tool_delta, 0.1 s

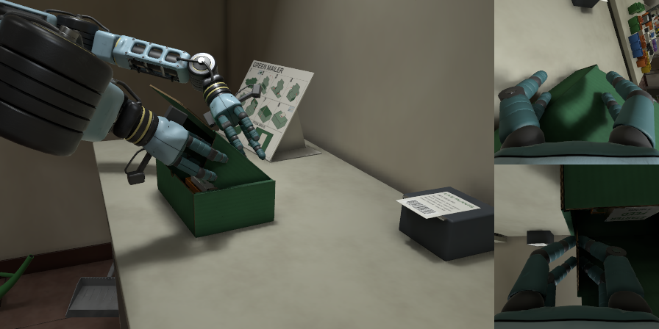R -57 262 743, 74 56 37, -43 -3 90, 0, tips 19 -6 131, 19 7 130, -19 7 131, -19 -6 131. L 8 277 884, 48 63 -62, -16 -63 -76, 83, tips 19 49 131, 19 -50 131, -19 -49 131, -19 49 131. Base. Camera 391, 0 33 94, 100 -1 0

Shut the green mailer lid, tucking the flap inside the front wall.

R500498501500500495500t500501499i500498499m500497499r500502499 L500500500500500500501t500500500i500499500m500500500r500500500 B500500500
